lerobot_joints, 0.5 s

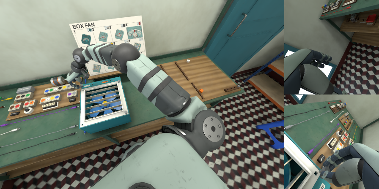R joints 113 -10 10 48 -35 -39 -31, 620 47 174, -1 0 -100, 33 95 0, 8, tips 13 29 105, 20 49 106, 6 50 106, -8 35 49. L joints 153 33 -104 127 -58 8 -34, 142 590 168, 0 0 -100, -63 -78 0, 81, tips 13 10 103, 18 -89 104, 3 -89 105, -11 -90 102. Torso joints 720. Base. Head -37 57. Camera 111 -38 639, 43 -32 -84, -60 -80 0
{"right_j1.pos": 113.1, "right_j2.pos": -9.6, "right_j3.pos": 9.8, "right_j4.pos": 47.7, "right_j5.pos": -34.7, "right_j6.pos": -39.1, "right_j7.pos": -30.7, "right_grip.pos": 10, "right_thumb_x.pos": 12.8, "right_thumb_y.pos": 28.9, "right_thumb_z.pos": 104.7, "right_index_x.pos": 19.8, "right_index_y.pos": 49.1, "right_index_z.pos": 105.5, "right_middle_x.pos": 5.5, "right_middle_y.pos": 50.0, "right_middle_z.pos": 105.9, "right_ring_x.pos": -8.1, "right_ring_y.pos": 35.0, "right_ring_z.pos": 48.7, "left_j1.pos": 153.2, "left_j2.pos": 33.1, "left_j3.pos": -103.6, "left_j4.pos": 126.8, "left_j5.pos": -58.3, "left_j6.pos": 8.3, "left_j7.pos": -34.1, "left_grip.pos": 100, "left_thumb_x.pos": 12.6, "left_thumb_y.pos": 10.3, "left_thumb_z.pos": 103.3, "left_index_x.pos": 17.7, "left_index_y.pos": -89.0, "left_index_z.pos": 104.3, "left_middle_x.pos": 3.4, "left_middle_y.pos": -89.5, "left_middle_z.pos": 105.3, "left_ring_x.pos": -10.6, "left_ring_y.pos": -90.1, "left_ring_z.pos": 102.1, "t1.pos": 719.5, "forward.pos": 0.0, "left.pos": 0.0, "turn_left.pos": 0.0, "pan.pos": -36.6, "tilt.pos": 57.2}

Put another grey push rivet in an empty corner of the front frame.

{"right_j1.pos": 112.8, "right_j2.pos": -9.7, "right_j3.pos": 9.5, "right_j4.pos": 48.0, "right_j5.pos": -34.6, "right_j6.pos": -38.1, "right_j7.pos": -31.1, "right_grip.pos": 0, "right_thumb_x.pos": 13.0, "right_thumb_y.pos": 37.6, "right_thumb_z.pos": 102.0, "right_index_x.pos": 19.0, "right_index_y.pos": 45.1, "right_index_z.pos": 104.4, "right_middle_x.pos": 5.3, "right_middle_y.pos": 45.3, "right_middle_z.pos": 103.8, "right_ring_x.pos": -8.1, "right_ring_y.pos": 35.0, "right_ring_z.pos": 48.6, "left_j1.pos": 153.1, "left_j2.pos": 33.1, "left_j3.pos": -103.6, "left_j4.pos": 126.8, "left_j5.pos": -58.2, "left_j6.pos": 8.3, "left_j7.pos": -34.0, "left_grip.pos": 100, "left_thumb_x.pos": 12.6, "left_thumb_y.pos": 10.3, "left_thumb_z.pos": 103.3, "left_index_x.pos": 17.8, "left_index_y.pos": -89.0, "left_index_z.pos": 104.3, "left_middle_x.pos": 3.4, "left_middle_y.pos": -89.5, "left_middle_z.pos": 105.3, "left_ring_x.pos": -10.6, "left_ring_y.pos": -90.1, "left_ring_z.pos": 102.1, "t1.pos": 719.5, "forward.pos": -0.1, "left.pos": -0.1, "turn_left.pos": 0.0, "pan.pos": -36.6, "tilt.pos": 57.2}
